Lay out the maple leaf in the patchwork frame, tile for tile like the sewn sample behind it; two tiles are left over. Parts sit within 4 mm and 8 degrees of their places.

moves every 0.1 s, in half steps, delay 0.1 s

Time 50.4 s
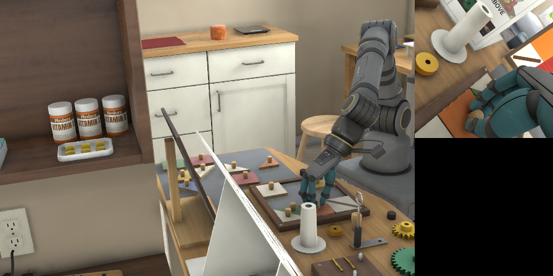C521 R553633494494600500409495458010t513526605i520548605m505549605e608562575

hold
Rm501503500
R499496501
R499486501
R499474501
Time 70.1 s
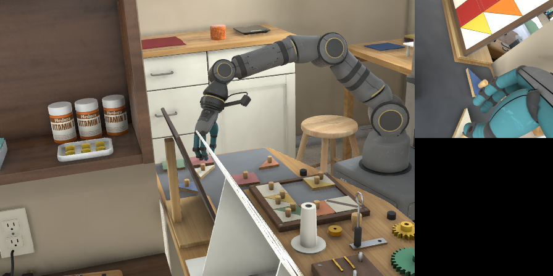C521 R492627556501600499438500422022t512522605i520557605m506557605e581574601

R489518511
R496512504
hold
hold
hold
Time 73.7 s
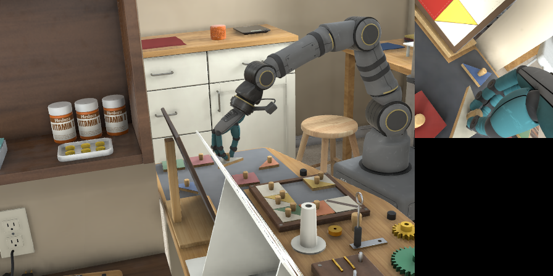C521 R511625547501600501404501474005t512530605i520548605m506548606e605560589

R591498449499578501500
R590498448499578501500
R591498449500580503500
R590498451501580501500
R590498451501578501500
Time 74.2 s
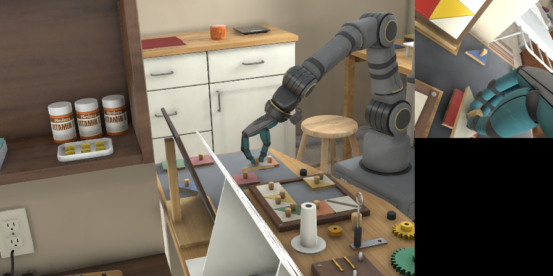C521 R526625538500600500402500519005t512530604i520548605m506548606e610559586

R589498449500576500500
R586500452500572500500
R573504460500562500500
R559512468501548499500e478518465
R538524478500532497500
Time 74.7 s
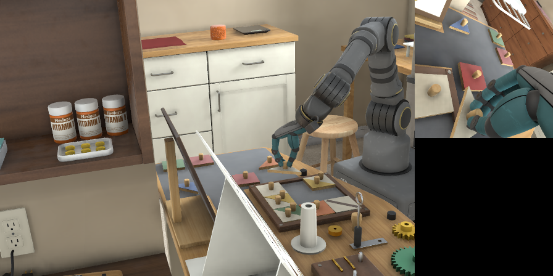C521 R543625529499600500422499562005t512530604i520548605m506548606e608561578

R522534488500520497500t501507498i499497499m499495498
R510530496t501506498m499496498
R503520500
hold
hold
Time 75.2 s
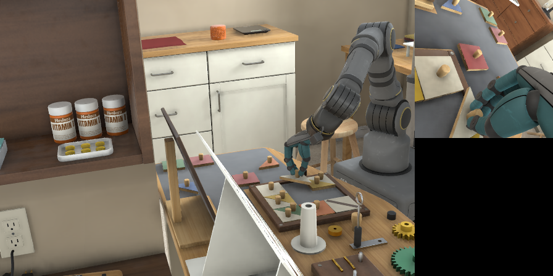C521 R548629526500600500432500573005t513530604i520548605m505548605e606563574

hold
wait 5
R500502503501494501500
R500504503503490503500
R501512501503488503500
R501518501
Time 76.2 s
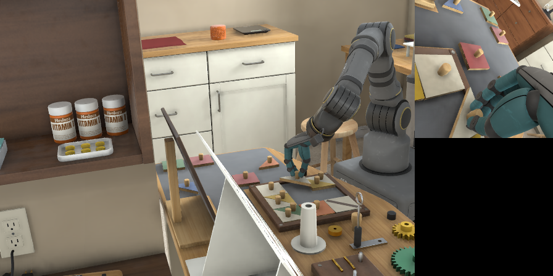C521 R548630526500600501431499572005t513530604i520548605m505547605e606563575

R501518504t499506499m500497499
R500514506t499505499i500498499
R500508506t500502500i500499500m500499500
R500506506t501500500i500501500m500501500
Rt501499500i500502500
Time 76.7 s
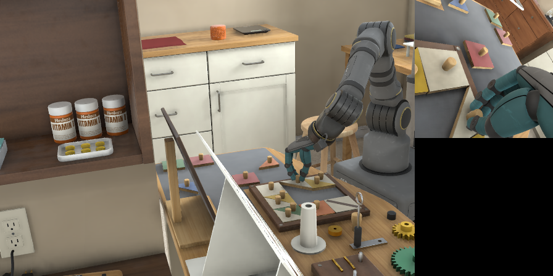C521 R548633526499600502428498569006t512529605i520548605m505548606e606563575

Rt500498500i500502500m500502500
Rt500497500i500503500m500503500
Rt500494499i500506500m500507500
Ri500506500m500507500
hold
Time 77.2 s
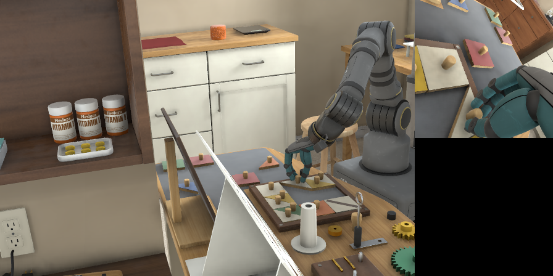C521 R548633527499600501428498569016t513524605i520553605m505553606e606563575

hold
R499486501
R499474501
R493462504
R486458511
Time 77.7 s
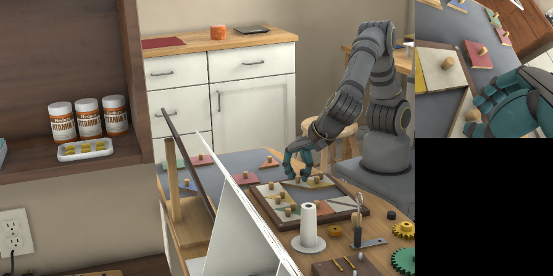C521 R548632527499600501428498569022t513522604i520556605m505557606e607563575

R466464529500502500500
R444474546
R416484569
R394492586500502500500
R379496598499502499500
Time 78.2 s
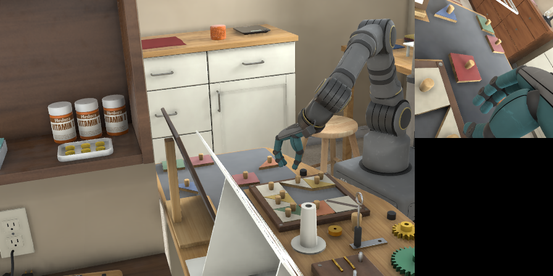C521 R542626532499600501429498570022t513522604i520556605m505557606e607562578

R374498603499504499500
R371498606
R371500609
R370500608499502501500
R371500606499502501500
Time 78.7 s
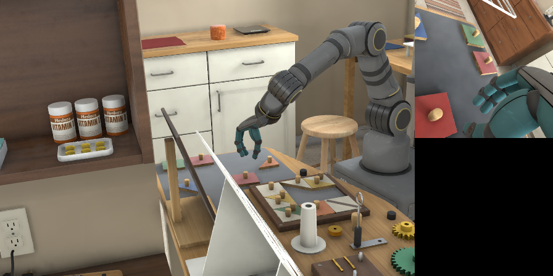C521 R518626551500600501430499571022t513522604i520556605m505557606e600563581

R375500602499504501500
R382500598
R401506585
R420512567
R447520546
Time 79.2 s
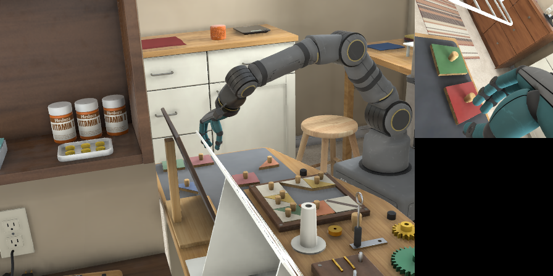C521 R496626570500600500431500573022t513522604i520556605m505557606e588570582

R469522526
R486518511500500500500
hold
hold
hold
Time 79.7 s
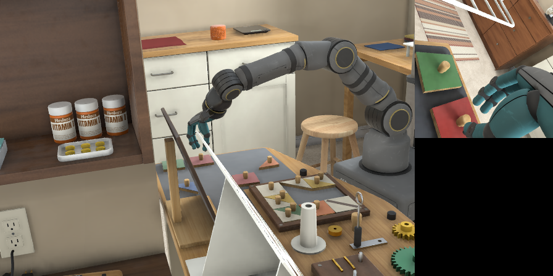C521 R489629576500600500431500573022t513522604i520556605m505557606e583573583

hold
R500514500
R500526500t500501501i500497500m500496500
R500534500t500504501i500495500m500494500
R500532500i500495500m500494499
R499524501t500505500i500494500m500494499
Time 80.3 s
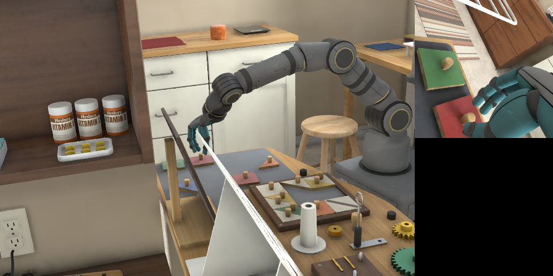C521 R489632576500600500431500573019t513523605i520554605m505554606e583574583

Rt500506500i500494500m500494500
Rt500506500i500494500m500495500
R500502500t500506500i500494500m500495500
Rt500503499i499497499m500498499
Rt500507497m500497498
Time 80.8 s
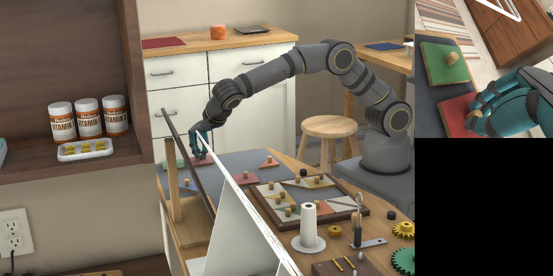C521 R489635576500600500431500573006t513528605i521547606m505547606e582574583

R500502500t500510496i498496498m500495497
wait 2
Rm499495498
R500494500
R500486500
R503472500
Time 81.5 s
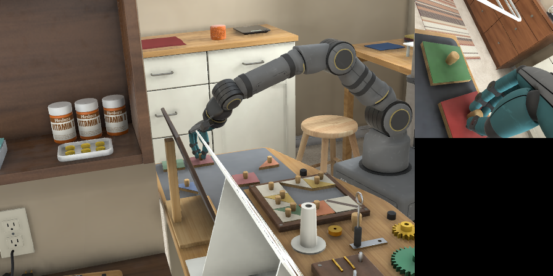C521 R489635576500600500431500573005t513529604i520547606m505547605e582574583

R508460494500496500500
R524452481500486500500e528474514
R546452461500472500500
R574458438500456500500
R601468414500438500500
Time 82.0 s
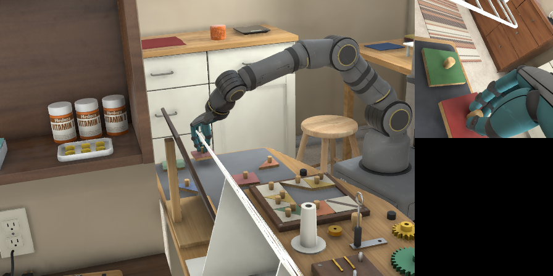C521 R491629574500600500428500569005t513529604i520547606m505547606e586571584

R622480398500426500500
R634490388500420500500
R639496387499418499500
R639498384500418497500
R639500384500416497500
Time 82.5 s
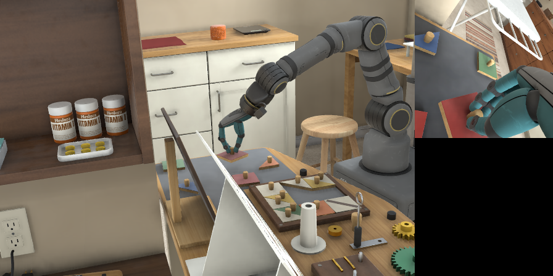C521 R516625553499600500403499525005t513529604i520547606m505547606e609559589

R639500384501416499500
R639500384500416500500
R639500384499416499500
R634500385499418499500
R630498390500420497500
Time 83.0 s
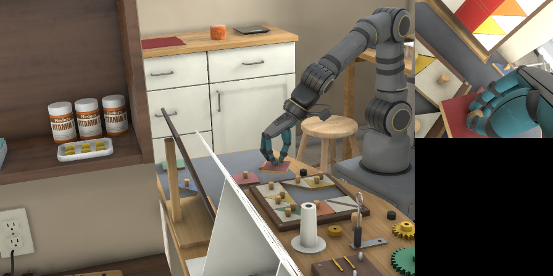C521 R539625533499600501403499476005t513529604i520547606m505547606e621557592

R616502401499430499500
R598506417499440499500
R571516438499456499500
R543530461499472499500
R522532480
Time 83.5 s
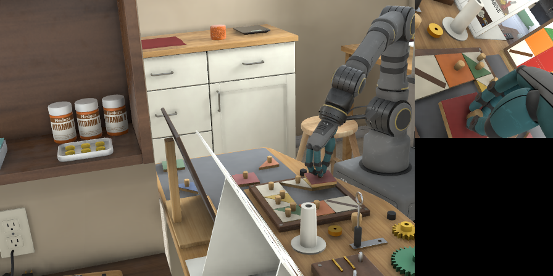C521 R560626515499600500423499437005t513529604i520547606m505547606e626557593

R508526491
hold
hold
hold
hold
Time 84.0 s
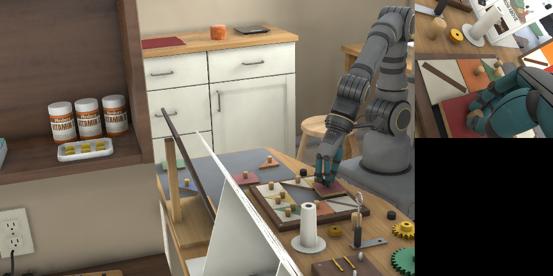C521 R563630512500600500427500432005t513529604i520547606m505547606e624557592

R501500501497494503500
R504502501497492506500
R504506501497492506500
R501508501499494504500
R500510500
R499514501
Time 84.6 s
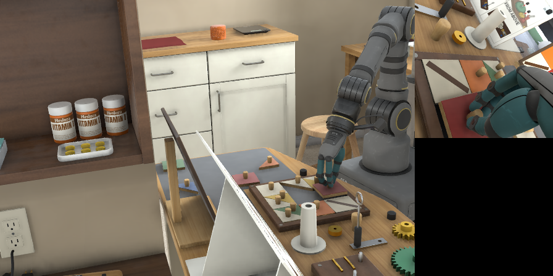C521 R564631512497600498429497429005t513529604i520547606m505547606e625557593

R501514501
R503512503t500506498i499496498m500496498
Rt500502500i500499500m500499500
R501504501t500499500i500501500m500501500
Rt500499500i500502500m500501500
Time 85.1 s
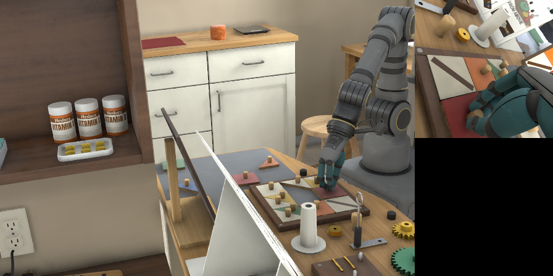C521 R564633512497600498430496429006t513529605i520547606m505548606e625557592

R500502500t500498500i500502500m500502500
Rt500497500i500502500m500502500
Rt500494500i500507500m500507500
Ri500508500m500509499
Ri500506500m500507499
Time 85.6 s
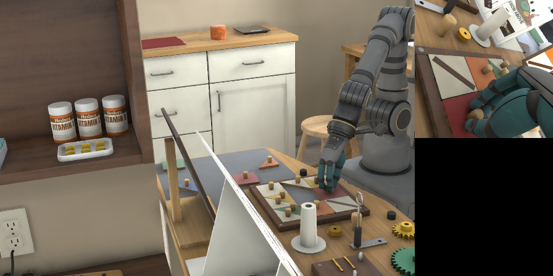C521 R565633512497600498430496429013t513525605i520551606m505551606e625557592

Rm500503500
R499498501
R499486501m500499500
R499474501
R496462504
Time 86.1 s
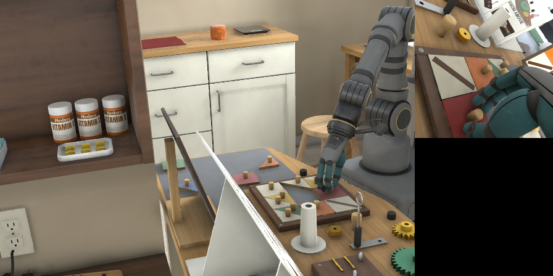C521 R565633512497600498430497429022t513522605i520557606m505557605e625557592

R492458514
R478464534
R465474558
R449484587500502497500
R436492608
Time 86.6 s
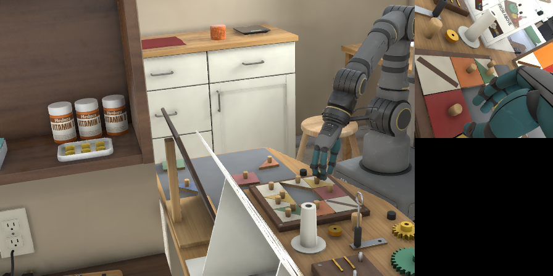C521 R561626519497600498430497429022t513522605i520557606m505557605e629557596

R428496622501500496500
R424498630
R424500632503500497500
R424500632
R425500628
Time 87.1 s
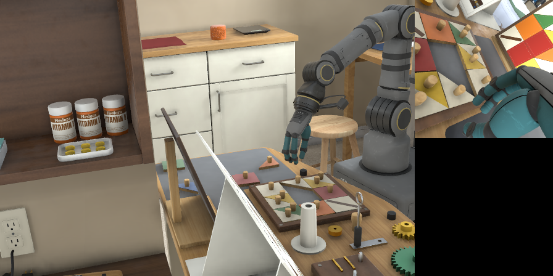C521 R549625541499600499430498429022t513522605i520557606m505557605e630557600

R429502621501500499500
R439506603501500499500
R451512584
R468520556
R479524533
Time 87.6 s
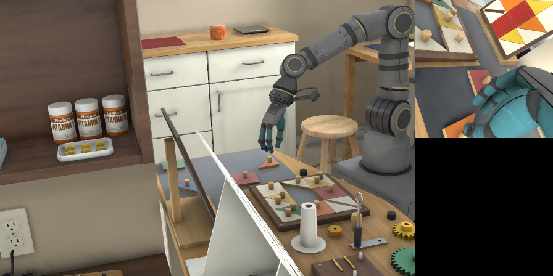C521 R536627562500600499429499429022t513522605i520557606m505557605e625557600

R490520516
hold
hold
hold
hold
R499514499
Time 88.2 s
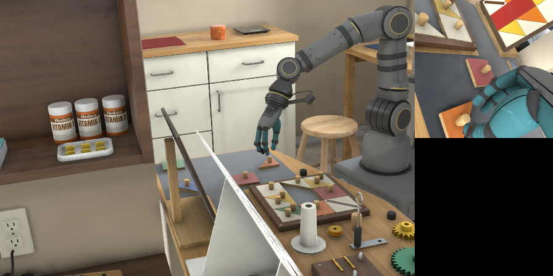C521 R535629564500600500429500429022t513522605i520557606m505557605e624557600

R500526500t500503500i500495499m500497500
R500534500t500505500i500493499m500495500
R500532500t500505500
R500524500t500505500i500495500m500495500
R499516499t500505500i500496500m500495500
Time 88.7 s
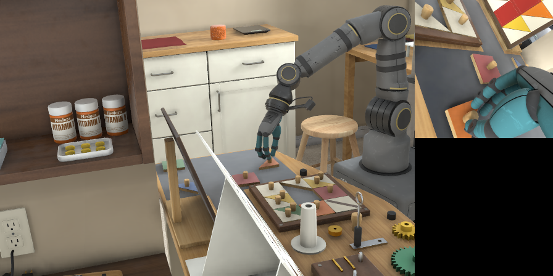C521 R535634564500600500429500429013t513526605i520550605m505552605e623557599

Rt500505500i500496500m500495500
Rt500505500i500495500m500495500
Rt500502499i499499500m500499499
Rt500507498i499498499m500498499
R499502501t501510496i499498498m500497497
Rt501509497m500497498
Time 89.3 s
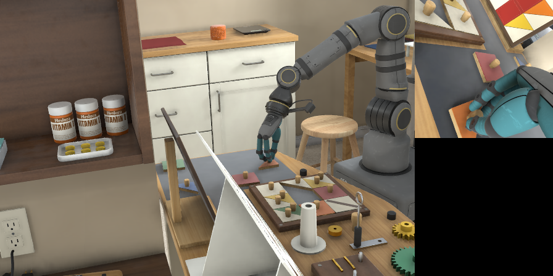C521 R535635564500600500429500429006t513529605i520547605m505549605e622557598

Rt501509497i499496499m500495498
R500498500i499495499
R500490500
R500480500
R499466499501502499500
R500456494501508499500
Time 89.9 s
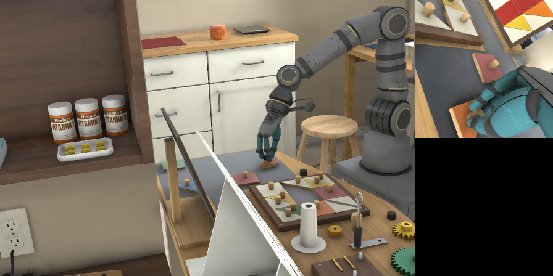C521 R535634564500600500429499429005t513530604i520547605m505549605e622557599

R501452484501518499500
R504454473500528500500
R507464459500542500500
R509474448500554500500
R511486440500562500500
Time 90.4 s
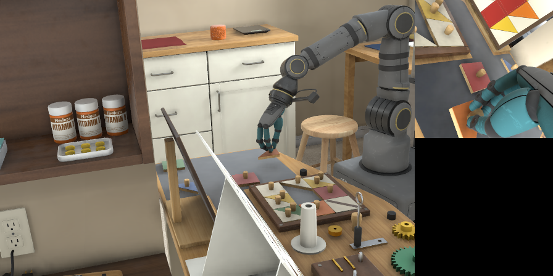C521 R536626560500600500419501441005t513530604i520547605m505548605e626557600

R511492438499566501500
R512496436499566501500
R511498435499566501500
R512498436499568501500
R509498436499568501500
